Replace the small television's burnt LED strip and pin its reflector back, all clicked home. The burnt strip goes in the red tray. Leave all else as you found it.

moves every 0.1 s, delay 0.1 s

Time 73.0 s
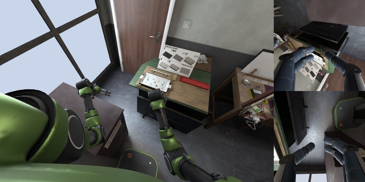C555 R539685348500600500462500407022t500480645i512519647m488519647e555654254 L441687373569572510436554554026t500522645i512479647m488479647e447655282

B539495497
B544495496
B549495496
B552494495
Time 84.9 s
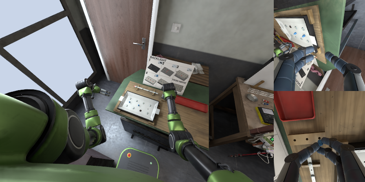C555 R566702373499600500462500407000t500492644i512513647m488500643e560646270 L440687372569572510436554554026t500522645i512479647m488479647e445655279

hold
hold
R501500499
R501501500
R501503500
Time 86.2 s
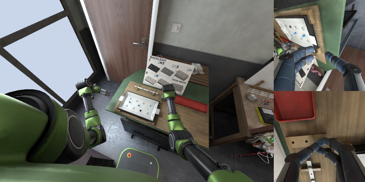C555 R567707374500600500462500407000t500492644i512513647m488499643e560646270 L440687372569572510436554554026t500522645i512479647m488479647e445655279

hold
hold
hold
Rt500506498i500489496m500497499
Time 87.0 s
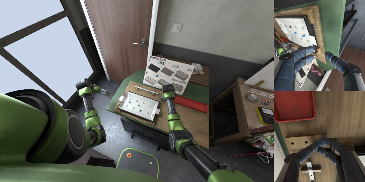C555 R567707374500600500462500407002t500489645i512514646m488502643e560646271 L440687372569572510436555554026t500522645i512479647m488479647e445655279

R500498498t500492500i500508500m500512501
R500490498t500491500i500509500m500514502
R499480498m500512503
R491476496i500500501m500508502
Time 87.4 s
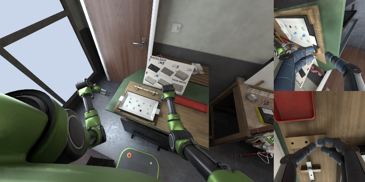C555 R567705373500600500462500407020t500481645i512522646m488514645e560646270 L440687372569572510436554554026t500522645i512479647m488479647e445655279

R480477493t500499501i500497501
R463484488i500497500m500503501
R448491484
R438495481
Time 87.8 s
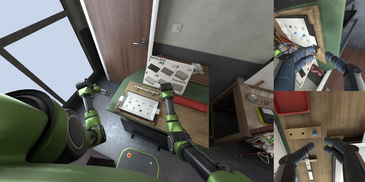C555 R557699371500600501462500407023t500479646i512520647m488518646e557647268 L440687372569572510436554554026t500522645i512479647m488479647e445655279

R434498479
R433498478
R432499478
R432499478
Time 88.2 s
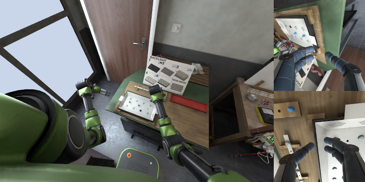C555 R536699365500600501462500407023t500480646i512519647m488519646e550649264 L440687372569572510436555554026t500522645i512479647m488479647e446655279

R433499478
R435499479
R440500481
R454506485
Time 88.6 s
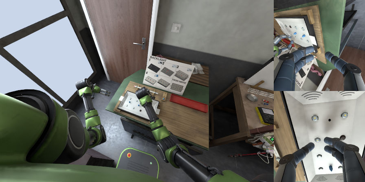C555 R515699358500600500462500407023t500480646i512519647m488519646e543648263 L440687372569572510436554554026t500522645i512479647m488479647e446655279

R470510490
R485510494
R494506497500500500500
hold
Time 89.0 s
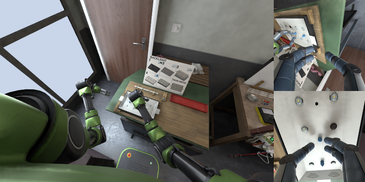C555 R507702356500600500462500407023t500480646i512519647m488519646e540648263 L441687372569572510436554554026t500522645i512479647m488479647e446655279

hold
hold
R501505500
R501510500
R501513500
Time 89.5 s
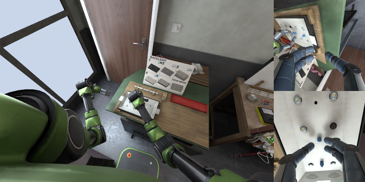C555 R507704356500600500462500407023t500480646i512519647m488519646e540648263 L441687372569572510436554554026t500522645i512479647m488479647e446655279

R501512500t500505500i500496500m500496500
R501508500t500506500i500495500
R501505499t500506500i500495500m500495500
Rt500506500i500495500m500495500
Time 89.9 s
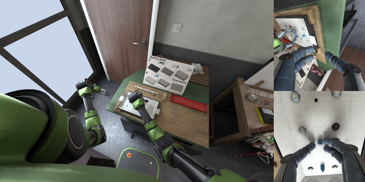C555 R507707357500600500462500407014t500485646i512516647m488515646e540647263 L441687372569572510436554554026t500522645i512479647m488479647e446655279

Rt500506500i500498500m500495500
Rt500506500i500500499m500495500
Rt500506500m500495500
Rt500500499m500495500
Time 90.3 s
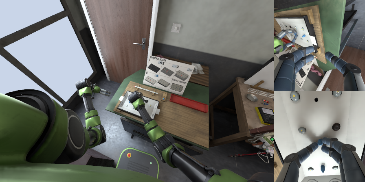C555 R507707357500600501462501407005t500490646i512516647m488509647e540647263 L441687372569572510436554554026t500522645i512479647m488479647e446655279

Rm500495500
Rt500505498i500497499m500498499
Rt500513495i500492497m500494496
Rt500519491i500487495m500490494
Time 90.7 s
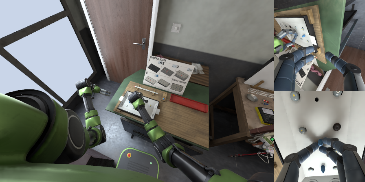C555 R507707357500600500462500407002t500491645i512516646m488505646e540647263 L441687372569572510436554554026t500522645i512479647m488479647e446655279

Rt500518491i500485495m500490495
Ri500484494
hold
hold
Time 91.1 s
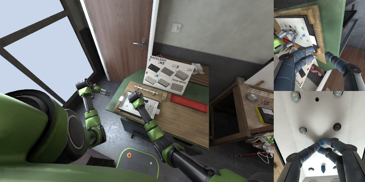C555 R507707357500600500462500407000t500494644i512516646m488501643e540647263 L441687372569572510436554554026t500522645i512479647m488479647e446655279

R500498498
R500496498
R500494498
R500492498
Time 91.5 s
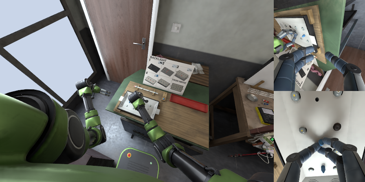C555 R507707356500600500462500407000t500495644i512516646m488501643e540647263 L441687372569572510436555554026t500522645i512479647m488479647e446655279

R500490499
R500488499
R500484499t500514493i500483493
R503482500
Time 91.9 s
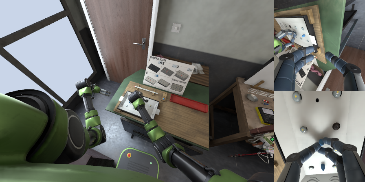C555 R507704357500600500462500407000t500495644i512516647m488501644e540648263 L441687372569572510436554554026t500522645i512479647m488479647e446655279

R517480506
R534480512
R551485519
R562491523
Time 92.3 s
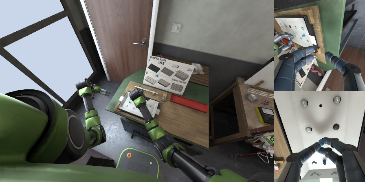C555 R513698359500600500462500407000t500495644i512516647m488501644e543648264 L441687372569572510436555554026t500522645i512479647m488479647e446655279

R568496525
R570498526
R570499526
R570499526i500482492
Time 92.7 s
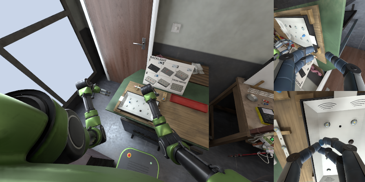C555 R533697367500600500462500407000t500495644i512516647m488501644e550647268 L440687372569572510436554554026t500522645i512479647m488479647e445655279

R570499526
R570499526
R568501525
R562504523
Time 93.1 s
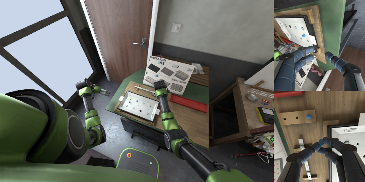C555 R558697377500600500462500407000t500495644i512516646m488501644e557644274 L440687372569572510436554554026t500522645i512479647m488479647e445655279

R546512516
R528518509
R513516503
hold
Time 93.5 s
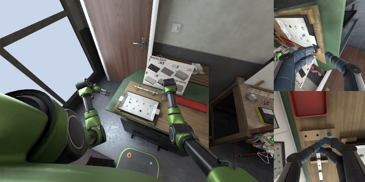C555 R569702381500600500462500407000t500495644i512516646m488501644e561641278 L440687372569572510436554554026t500522645i512479647m488479647e445655279

Rt500513494i500482492
hold
hold
R500500500
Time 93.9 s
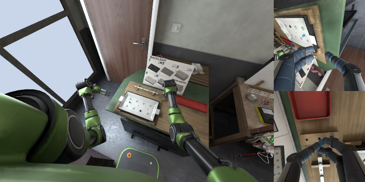C555 R570703381500600500462500407000t500495644i512516646m488501644e561641278 L440687372569572510436555554026t500522645i512479647m488479647e445655279

R501502500
R501503501
R501505501
R501505501
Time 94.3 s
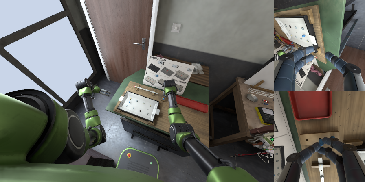C555 R570704382500600500462500407000t500495644i512516646m488501644e561641279 L440687372569572510436555554026t500522645i512479647m488479647e445655279

R501505501
R501505500
R501506499
R501506499
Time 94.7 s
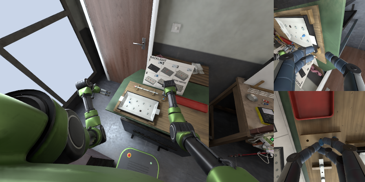C555 R570706382500600500462500407000t500495644i512516646m488501644e561640280 L440687372569572510436554554026t500522645i512479647m488479647e445655279

R501506499
R501505499
hold
hold
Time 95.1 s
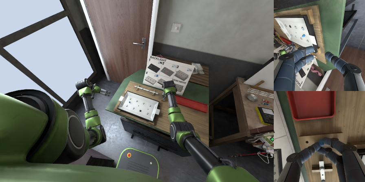C555 R570707383500600500462500407000t500495644i512515646m488501644e561640280 L440687372569572510436554554026t500522645i512479647m488479647e445655279

hold
Rt500510495i500486494m500495497
R500499499t500503498i500495498m500498499
Rt500499500i500501500m500501500
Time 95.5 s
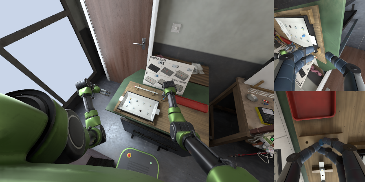C555 R570708383500600500462500407000t500494644i512516646m488501644e561640280 L440687372569572510436555554026t500522645i512479647m488479647e445655279

Rt500498500i500502500m500502500
Rt500497500i500503500m500504500
R501498498t500496500i500504500m500504500
R501489498t500488500i500509500m500512501
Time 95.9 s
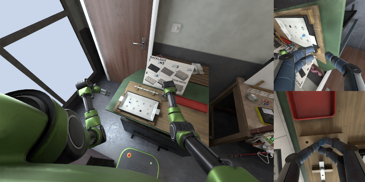C555 R570707383500600500462500407003t500491645i512518646m488504644e561640280 L440687372569572510436554554026t500522645i512479647m488479647e445655279

R499480498i500507500m500513502
R490476496t500493501i500502501
R478478494i500497501m500506502
R461485491i500494500m500503501
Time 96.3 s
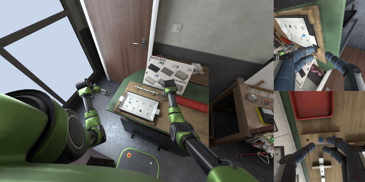C555 R568702382500600500462500407023t500480645i512524647m488517646e560641279 L440687372569572510436554554026t500522645i512479647m488479647e445655279

R447491488m500502501
R437496485
R432498483
R430498484
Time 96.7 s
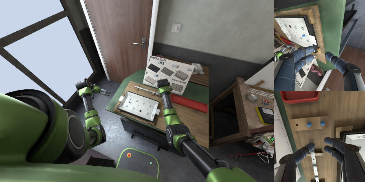C555 R552699379500600500462500407022t500480646i512520646m488518646e553643275 L440687372569572510436555554026t500522645i512479647m488479647e445655279

R430498483
R430498483
R430499483
R430499483
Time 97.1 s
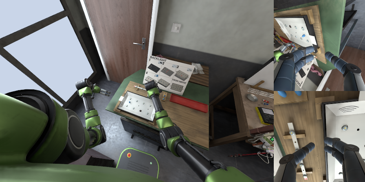C555 R527699373500600500462500407022t500480646i512519646m488518647e545643274 L440687372569572510436554554026t500522645i512479647m488479647e446655279

R430498484
R430498484
R430498484
R433499484
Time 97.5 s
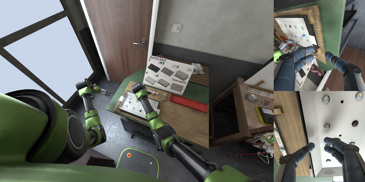C555 R505699369500600500462500407022t500480646i512519646m488518647e536640274 L441687372569572510436554554026t500522645i512479647m488479647e446655279

R438500485
R452506488
R469511491
R484510495
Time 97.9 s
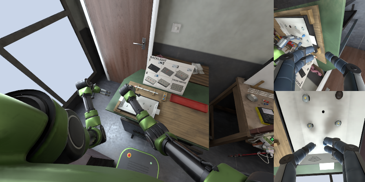C555 R488701365500600500462500407022t500480646i512519646m488518647e528636276 L441687372569572510436555554026t500522645i512479647m488479647e446655279

R494506497
hold
hold
hold
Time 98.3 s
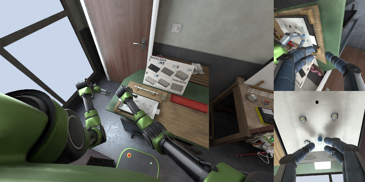C555 R486702365500600500462500407022t500480646i512519646m488518647e526635276 L441687372569572510436554554026t500522645i512479647m488479647e446655279

R501505499
R501510499
R501513499
R501511499t500505500i500496500m500496500
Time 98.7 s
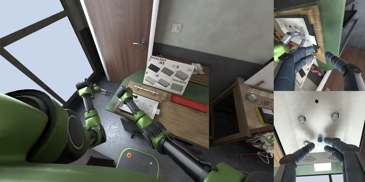C555 R486705365500600500462500407022t500480646i512519646m488518647e526634277 L441687372569572510436555554026t500522645i512479647m488479647e446655279

R501508498m500495500
Rt500506500i500496500m500495500
R501502498t500506500i500495500m500495500
Rt500505500m500495500
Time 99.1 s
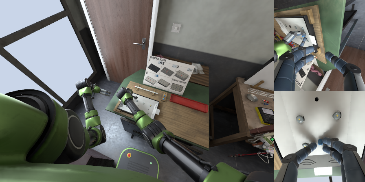C555 R486707365500600500462500407009t500488646i512515647m488512647e526634277 L441687372569572510436554554026t500522645i512479647m488479647e446655279

Rt500505500i500501500m500495500
Rt500505500i500501500m500495500
Rt500501500m500495500
Rt500502499i500498499m500499499
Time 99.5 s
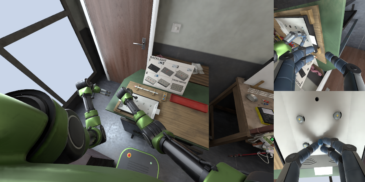C555 R486707365500600501462501407004t500491646i512516647m488507647e526634277 L441687372569572510436554554026t500522645i512479647m488479647e446655279

Rt500508496i500492497m500496497
Rt500514493i500487495m500491495
Rt500518491i500484494m500488495
Rm500491496
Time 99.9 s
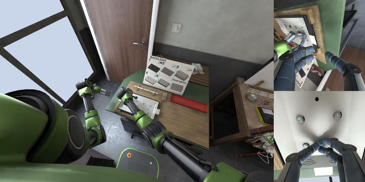C555 R486707365500600500462500407000t500494644i512515646m488501643e526634277 L441687372569572510436554554026t500522645i512479647m488479647e446655279

Ri500484494
Rt500515492
hold
hold
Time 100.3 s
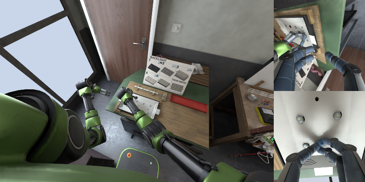C555 R486707365500600500462500407000t500494644i512515646m488501643e526634277 L441687372569572510436554554026t500522645i512479647m488479647e446655279

R500498498
R500496498
R500494498
R501492498
